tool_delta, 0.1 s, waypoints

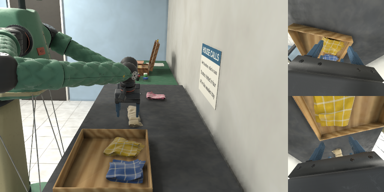R -67 431 1118, -1 98 21, -100 0 -2, 77. L -68 430 1200, 1 96 -28, 100 0 1, 78. Base. Camera 1431, 1 29 96, 100 -2 0

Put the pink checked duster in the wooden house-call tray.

R444485507501503499501 L553515481499498499497 B500500500
